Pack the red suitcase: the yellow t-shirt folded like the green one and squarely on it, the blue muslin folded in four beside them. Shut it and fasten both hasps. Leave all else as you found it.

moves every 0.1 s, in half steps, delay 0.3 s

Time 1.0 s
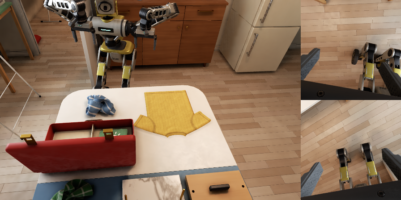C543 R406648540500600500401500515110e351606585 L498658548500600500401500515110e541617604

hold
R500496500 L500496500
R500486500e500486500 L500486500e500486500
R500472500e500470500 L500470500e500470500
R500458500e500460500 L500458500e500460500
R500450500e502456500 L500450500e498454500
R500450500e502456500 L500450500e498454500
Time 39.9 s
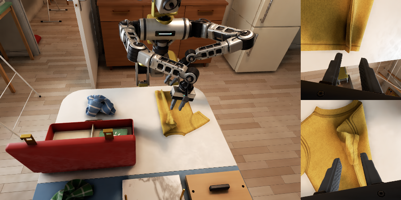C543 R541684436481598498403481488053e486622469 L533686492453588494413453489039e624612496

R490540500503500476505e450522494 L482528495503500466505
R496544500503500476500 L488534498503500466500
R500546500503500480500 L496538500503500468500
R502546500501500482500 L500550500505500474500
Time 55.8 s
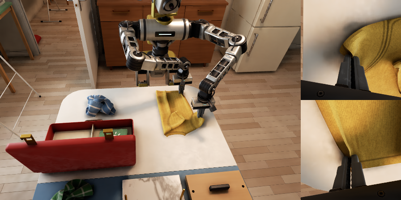C543 R557704494512599502401512488004e485633469 L577700442507600501401507489003e617616491

R492492500503500484500 L468476495502500490500
R490492500503500482500 L464480495502500492500e457482485
R488494498503500482500 L462484495500500492500e457488485
R488496498501500484500 L462488497500500490500e455496484
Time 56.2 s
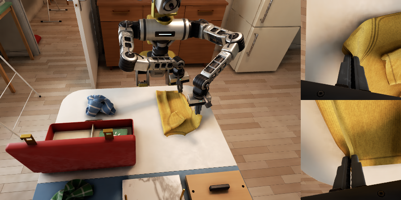C543 R556702494523597503403523488004e476634468 L572694441513599502402513489003e610613488

R488496498501500484500 L460492495500500490500e451500484
R488498500503500482500 L458494495500500490500e450502486
R488500500503500484500 L462500497500500492500e454504488
R492500500502500490500 L478502497500500494500
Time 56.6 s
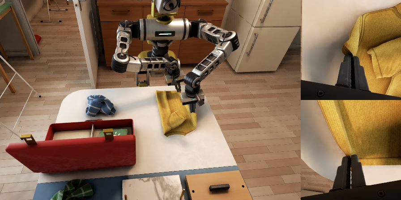C543 R553700494537593504408537489004e466636468 L563690440521598503403521489003e600611485

hold
L500500500
hold
hold
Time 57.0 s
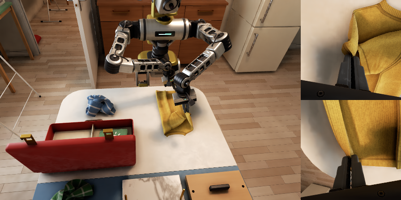C543 R551700494544590506411544489004e460638469 L557690439525597503404526489003e593612483

R498498500500500494500 L484500497502500496500
R494496500500502486500 L468502495502500494500
R490498498501502482500 L460508495500500492500
R490502498501500482500e460512513 L466514495500500490500
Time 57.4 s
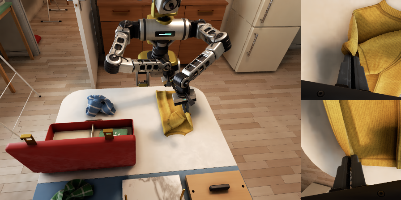C543 R552700494545589506412546489004e459638469 L556690439526596504404526489003e592612483

R492506500503500484500 L472520497500500490500
R492506500503500484500 L474522497500500490500
R494508500503500482500 L480524497500500490500
R496508500503500482500 L484526497500500490500
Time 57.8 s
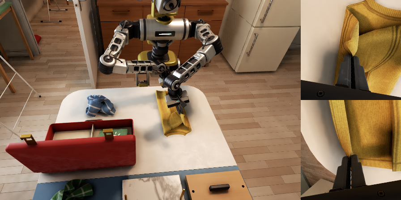C543 R549700493557582506418557491004e450641472 L549693438533594504406533489003e581616481

R496508500503500484500 L488528498500502490500
R498508500501500484500e484510511 L492526498500502492500e474536501
R498506500500500490500e486508510 L498516500500500494500
Re492506506
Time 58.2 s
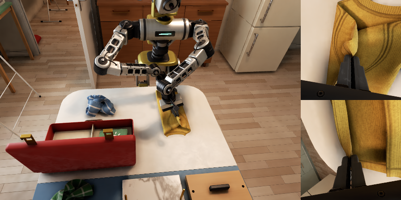C543 R548702493568573508427568492004e442646476 L545699438540591505409541490003e572622481

L500500500500500500500
hold
hold
hold
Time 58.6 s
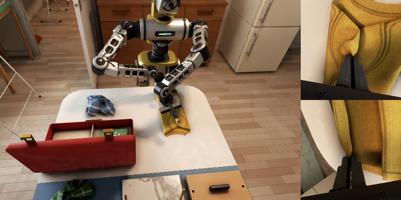C543 R548702493570571508429570492004e440647477 L544701438542591505410542490003e570625481

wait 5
R496498500
R492498498500500500508 L498500500500500500510
R492496498 L498498500500500500509
R496496500500500500511 L498498500500500500518
R496494500 L498496500
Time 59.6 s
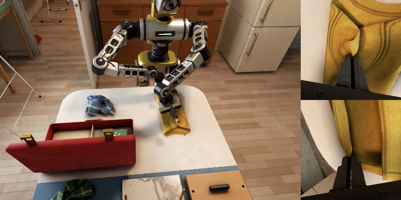C543 R547702493570571508429570492011e440646477 L544701438541591505410542489006e570625481

R494492500500500500506 L496494500500500500519
R492490500 L494490500
R490488498500500502500 L492488498500500500504
R488480498500498510500 L490482498500500506500
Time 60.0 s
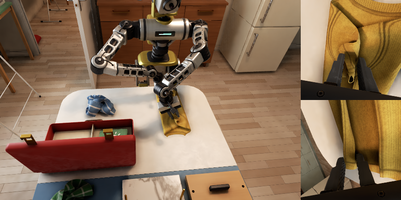C543 R546701493570571508429570492028e438645478 L544700438541591505410542489033e570625481

R486474498497498522507 L490474498500500512509
R490468500497500530500 L496466500497500518500
R496468500497500534505 L500462500497500524510
R500470500497500536500 L506462500497498530500
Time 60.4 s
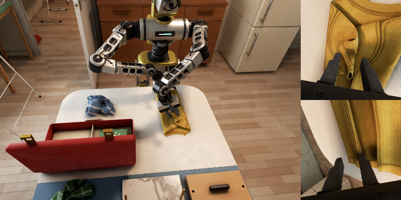C543 R544697493566575508426566491035e439640476 L542697437539592505409539490046e571622481

R504472500495500538505 L514466502497498532510
R508480500495500538500 L520476503497500532500
R510488502497500534500e580456487 L520484503497500530500
R506496502497500520500e548470494 L512494502499500518500
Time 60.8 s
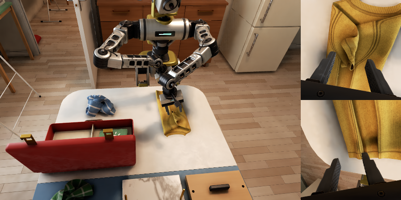C543 R543691492545589506411545490045e452628470 L542689437521598503403521488065e587616481

L504498500500500506500
R498500500
hold
hold
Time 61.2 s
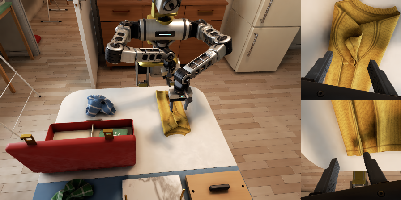C543 R544688493526597503404526489045e463621468 L546686438503600501401503488065e597615483

hold
R492500500498486502500 L500512498500500504500
R486500498494474502497 L500526496498500508504
R484498495492470500500 L502534496498500512500
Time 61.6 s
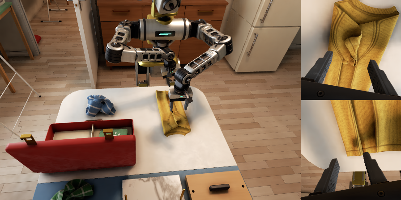C543 R544688493526596503404526489045e463622468 L546686438503600501401503488065e597615483

R484498497494468500500 L500538496498500514500e518520503
R484498497494468500500 L500540498498500514500
R484498497492470500500 L498538500500500512500
R484498497492470502500 L496534500500502510500
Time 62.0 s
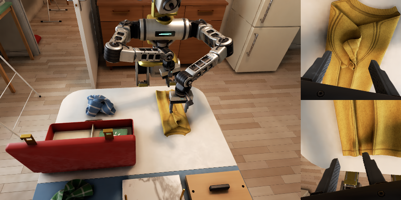C543 R541688492525597504409525467042e460621468 L546693437495600499401495488069e601619483

R482500497492468502497 L494528498498500510500
R482500497494470500500 L484516497
R484498497494470500500 L472504497
R484498497492470502500 L466500497
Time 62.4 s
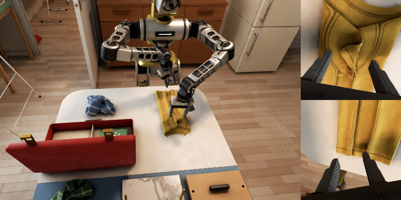C543 R538688492524597504418522448042e457620469 L545699437488599499401488489069e603625484

R484498497492470502500e492486504 L468500497
R484498497494470500500 L468500497
R484498497494468500497 L468498495
R482500497492468500500 L468498495
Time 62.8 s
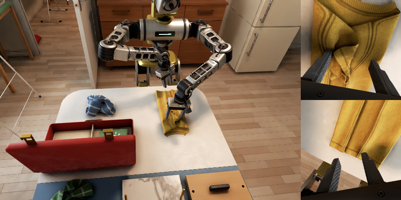C543 R534687491522597504434518427039e454619470 L539701436486599498402486488069e598626483

R482500497492470502500 L468500497e470498495
R484498499492470502500 L468500497e468498495
R484498497494470500497 L468500495e466500495
R484500497494470500500 L468500497
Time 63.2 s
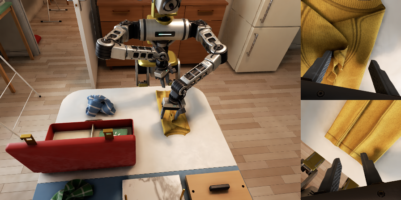C543 R530687491521598504453514413036e451618471 L532701435486599499402486488069e592627481

R484498497492470500500 L468498497
R484498497492470502500 L468498497
R484498497494468502500 L468498497500500500491
R484498497494468500500 L478482497
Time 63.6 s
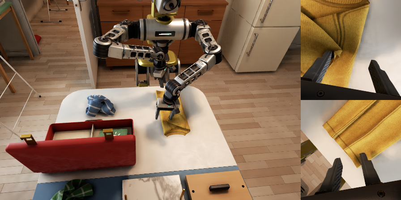C543 R527687490520598504472509404033e447617472 L525700434486599498402486488069e585627481

R482498497492470500497 L488464498500500500490
R482500499492470502500 L502444506
R484500497494472502500 L509440516
R492500498496482500500 L510458510
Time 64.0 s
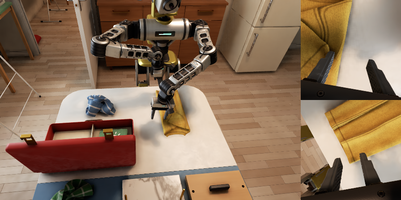C543 R524686490520598503495504400032e444616473 L520698434486599498402486488050e581626480

R498500500 L504486504
hold
hold
L524496507498510500500e526488503
